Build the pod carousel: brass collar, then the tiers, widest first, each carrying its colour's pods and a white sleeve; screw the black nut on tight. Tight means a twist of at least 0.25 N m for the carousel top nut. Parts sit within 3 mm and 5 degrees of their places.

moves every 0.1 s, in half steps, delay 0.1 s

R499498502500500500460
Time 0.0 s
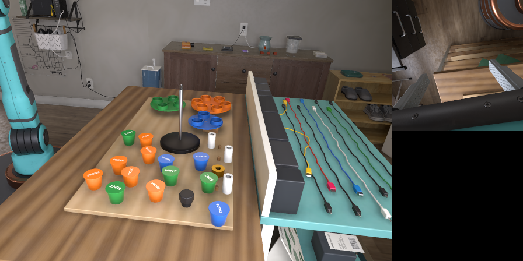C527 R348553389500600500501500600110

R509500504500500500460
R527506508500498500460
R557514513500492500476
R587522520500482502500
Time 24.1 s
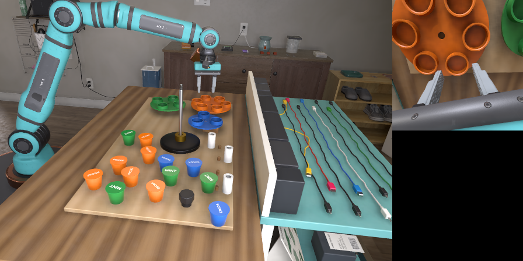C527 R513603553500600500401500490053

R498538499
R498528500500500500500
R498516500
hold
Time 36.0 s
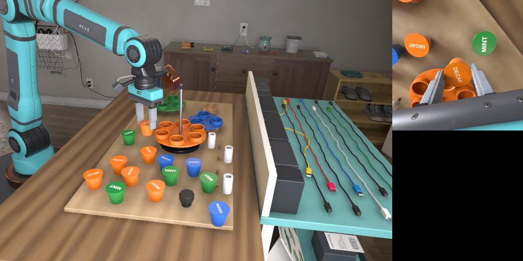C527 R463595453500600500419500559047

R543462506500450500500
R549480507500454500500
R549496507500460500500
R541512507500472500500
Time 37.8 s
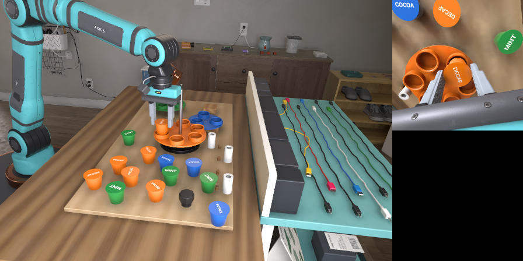C527 R475598455500600500404500527047

R499512502
hold
hold
hold
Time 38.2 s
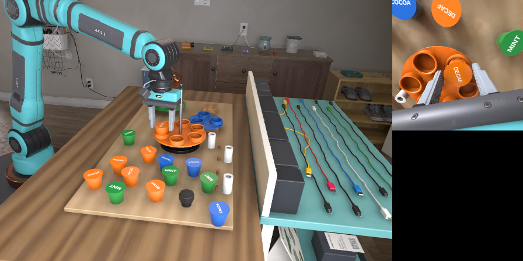C527 R475600455500600500404500526053

hold
R498484500
R497470497
R492462485498494499500
R487462472500486498500
R482472457500474500500
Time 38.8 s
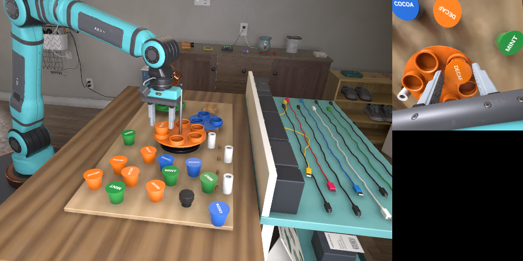C527 R474596454500600500403500525053

R479482447500464500500
R478494442500458500500
R477502440498454500500
R475506438498454500500
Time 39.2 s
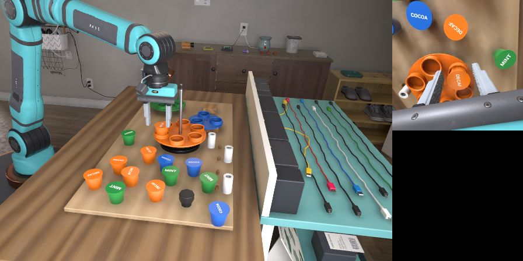C527 R472594446500600500400500508053

R477510440498454500506
R478516442500456500500
R479522447500462500500
R482528459500472500500
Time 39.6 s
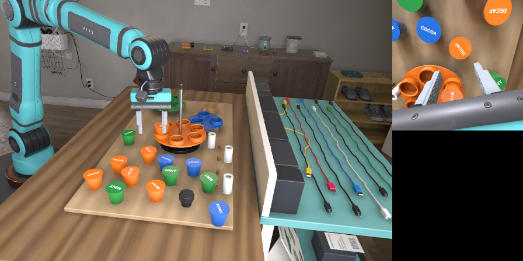C527 R469596437500600500401500484059

R487528470
R492522485
hold
hold
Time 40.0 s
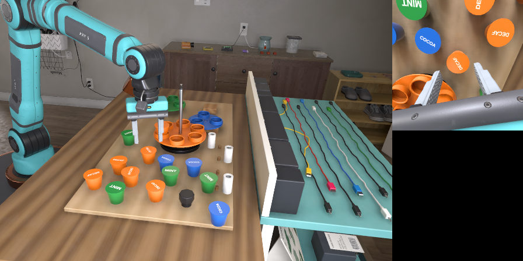C527 R467600432500600500403500475059

hold
hold
R498512500
R498526499498502500500
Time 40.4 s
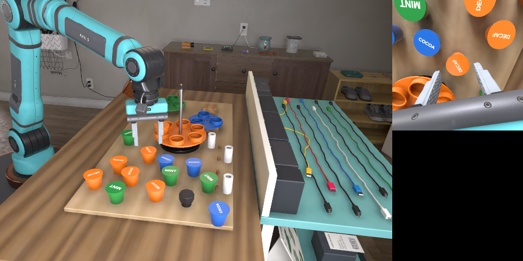C527 R467601432500600500403500475059

R498538499
R498542500
R499534502
R497524503500500500497
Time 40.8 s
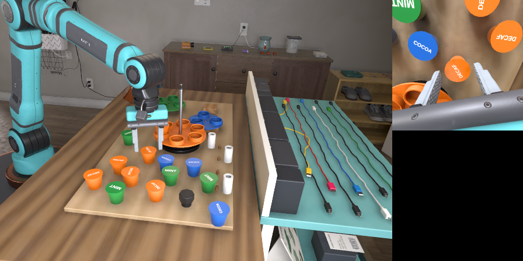C527 R467607431500600500403500476059

R497514503500500500496
hold
R498502500500500500497
hold
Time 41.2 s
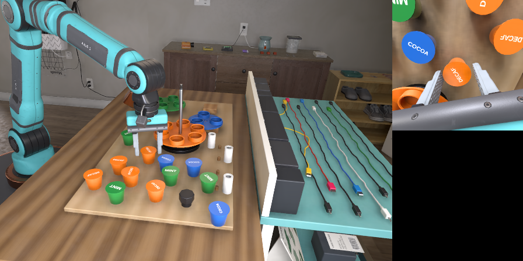C527 R467610431500600500403500476052

R499498502500500500497
hold
R499496502500500500497
hold
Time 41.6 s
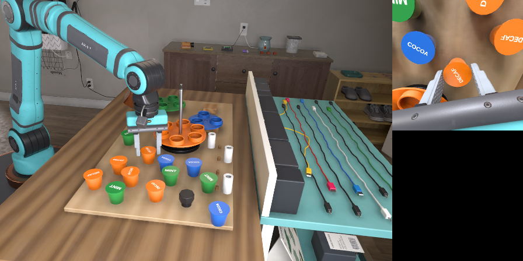C527 R467610431500600500403500476047

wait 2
R499482502
R500464502500498500500
R508440500500490498500
R518426500500482498500
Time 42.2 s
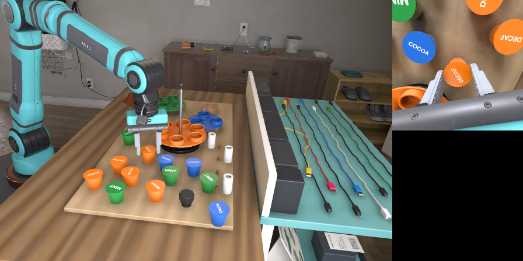C527 R467607431500600500403500475047

R536424497500470500500
R557432499500462500500
R573446505500456500500
R580456516500452500500
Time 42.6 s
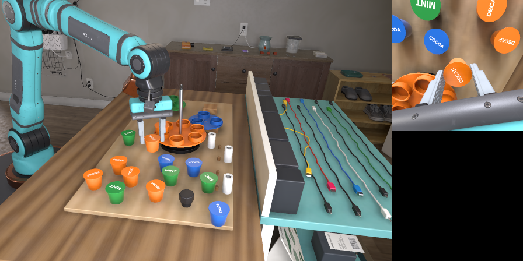C527 R473597431500600500408500461047

R573462538500452500500
R561466557500452500500
R544478572500458500500
R532490573500466498500
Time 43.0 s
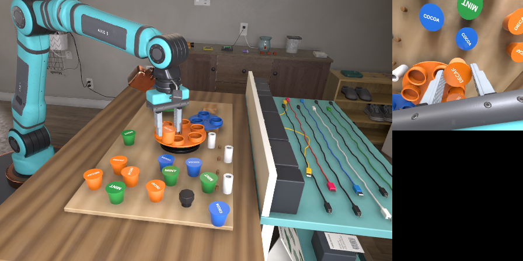C527 R484592436500600500420500440047

R520506557
R512516540
R505518521500496500500
hold
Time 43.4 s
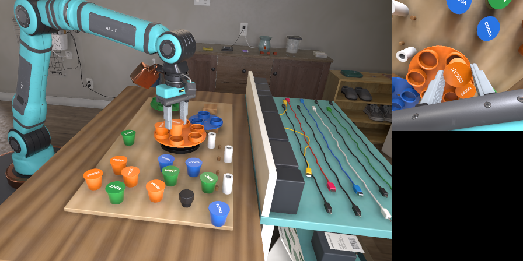C527 R487593444500600500428500431047

hold
hold
hold
R499504502
R499512504
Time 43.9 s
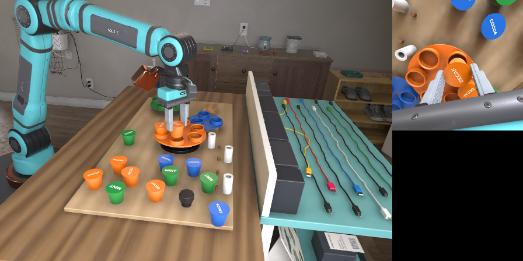C527 R487594445500600500428500430047

R499524504
R499528504
R499526502
R497520503500500500506
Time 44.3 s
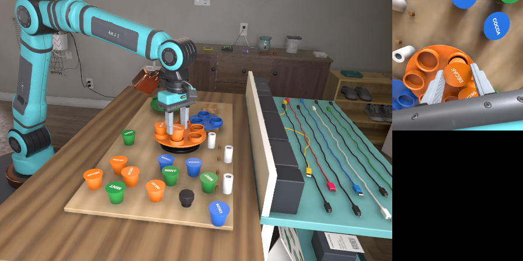C527 R487598446500600500428500430047

R498512500
hold
R498500500
hold
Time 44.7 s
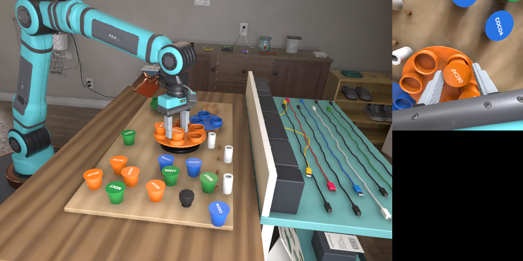C527 R487600445500600500428500430053

hold
R499482502
R499464502
R494444499
R484432492
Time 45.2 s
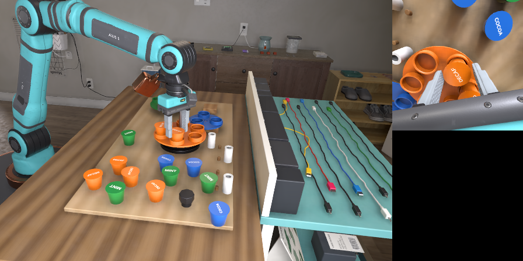C527 R487598445500600500428500430053

R461436474500506500500
R436446458500514500506
R412464441500522500500
R395482429500528500500
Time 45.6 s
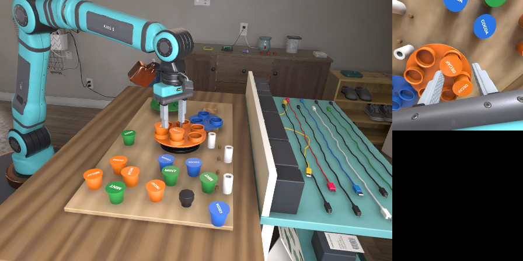C527 R482589441500600500426500433059

R387498422498532500500
R384510419498534500500
R384520421498534500500
R387530422500532500500
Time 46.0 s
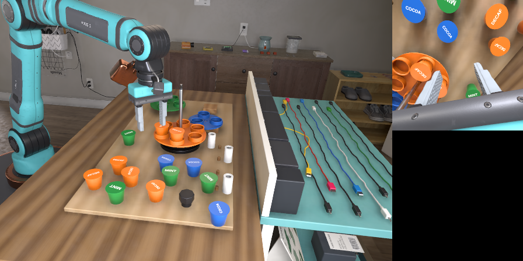C527 R466589429500600500416500446059

R399544431500526500500
R416554442500518500500
R441556461
R464548478498506500500
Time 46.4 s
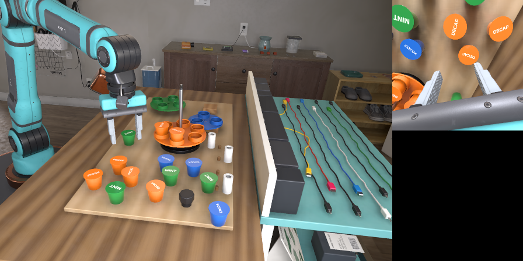C527 R452595419500600500410500457059

R482532492
R491516498
hold
hold
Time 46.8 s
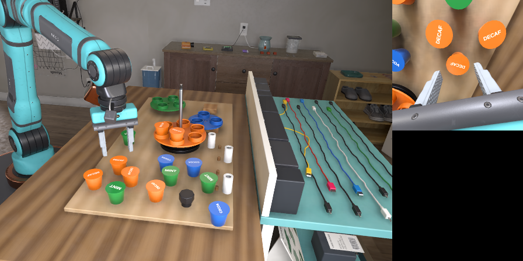C527 R449601417500600500409500459059

hold
hold
R499512502
R500526502
R500540502
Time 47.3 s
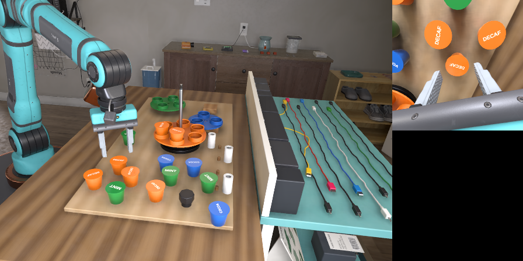C527 R448602417500600499409500459059

R500544500
R498536500
R498524500500500500497
R499514502500500500496
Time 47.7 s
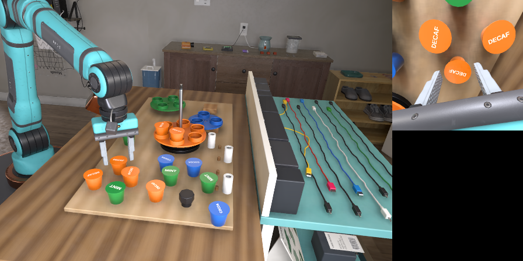C527 R449608416500600499409500459059

hold
R499502502
R499498502500500500497
hold
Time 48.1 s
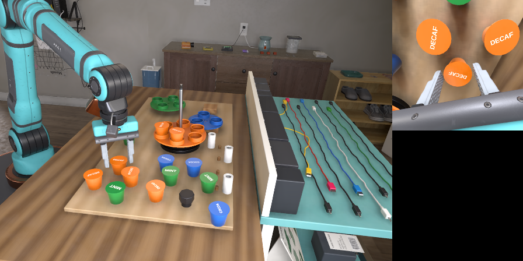C527 R449610416500600500409500459052

R498498500500500500497
hold
R498498500500500500497
hold
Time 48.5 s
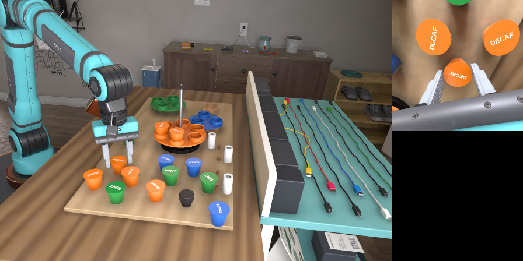C527 R449610416500600500409500459047

R499496502500500500497
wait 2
R497482505500500500496
R497466513500500500508
R494452536500502500500
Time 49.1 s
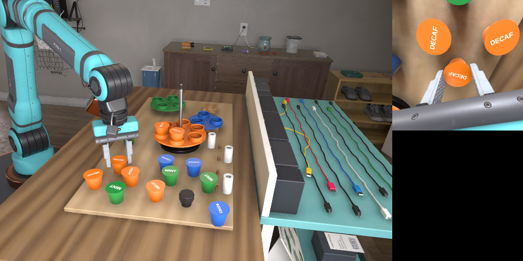C527 R449608417500600500409500459046

R491446566500504500500
R489448599500510500500
R487450625500514500500
R484456640500518500500
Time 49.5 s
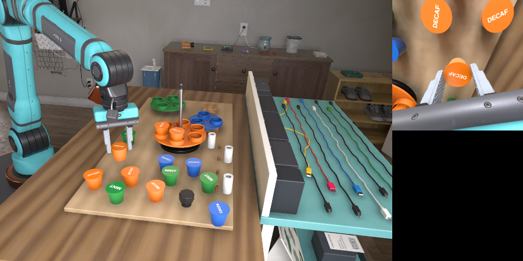C527 R447601428500600500407499463046

R484462648502518500500
R486466649501520498500
R491468650502520500500
R502468647502520500500
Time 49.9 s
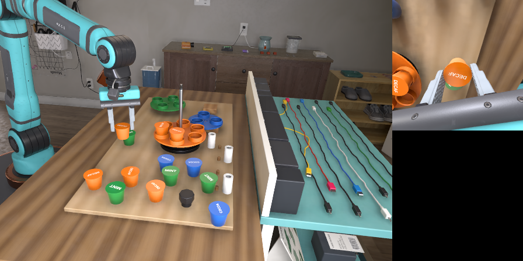C527 R445596450500600500404500472046

R519468639502520500500
R546470616502518500500
R573474590500518500500
R601478552500518500500
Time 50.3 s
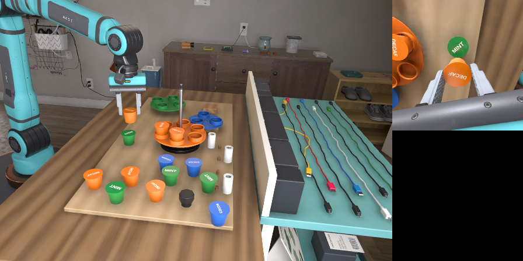C527 R450592469500600500402500482046

R621484523500518500500
R628494500501516498500
R623504491501512498500
R596514489
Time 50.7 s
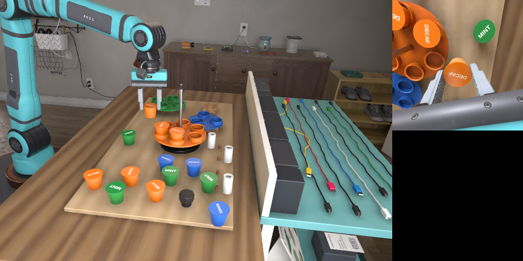C527 R468590471499600500400499491046

R565522495500504498500
R534518498
hold
hold
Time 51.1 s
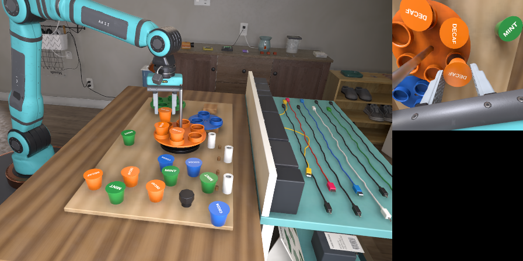C527 R476594470500600500400500492046

hold
hold
R499506502
R499516502
R499526502
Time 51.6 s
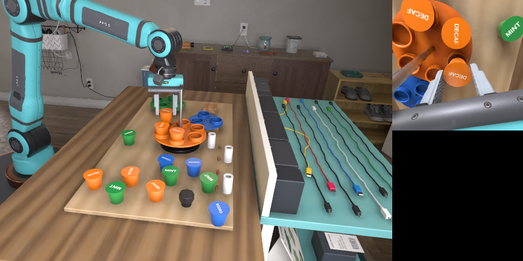C527 R476595470500600500400500492046

R499530502
R499526502
R498520500500500500510
R498512500500500500507
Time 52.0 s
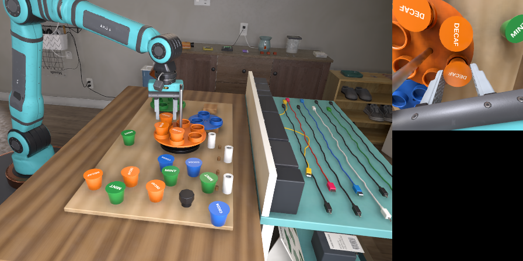C527 R477599470500600500400500492051

hold
hold
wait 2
R499480502
R499460502
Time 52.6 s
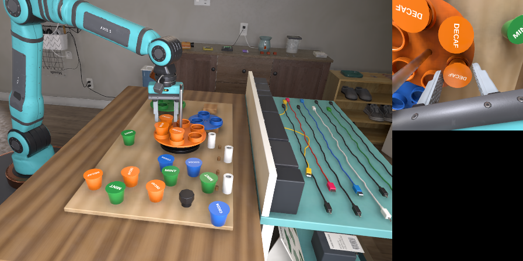C527 R476600470500600500400500492053

R498428500500504500500
R495402495500508500500
R490380486500514500500
R483368473500520500505
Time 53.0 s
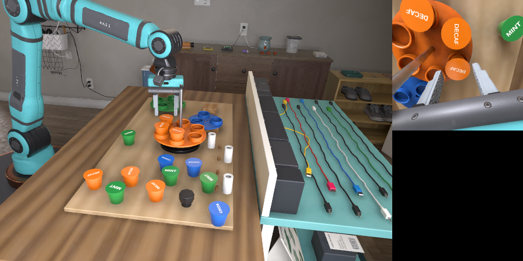C527 R476590470500600500400500495053

R475376455500524500500
R466396434498528500500
R462432408498528500500
R463464388498530500500
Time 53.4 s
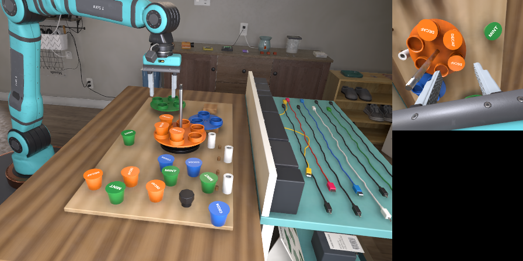C527 R473573463500600500400500507058

R471496371500530500500
R484518364500532500500
R496536361500532500500
R506548361498532500500
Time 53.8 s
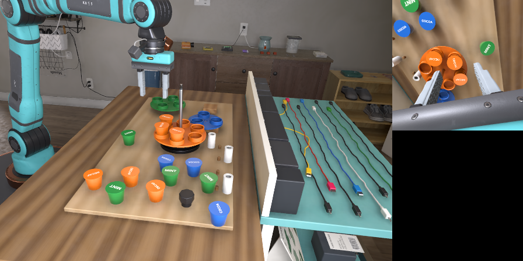C527 R470572444500600501403500522058

R513554363498532500500
R517558364498532499500
R519562366498532499500
R519562366498532499500
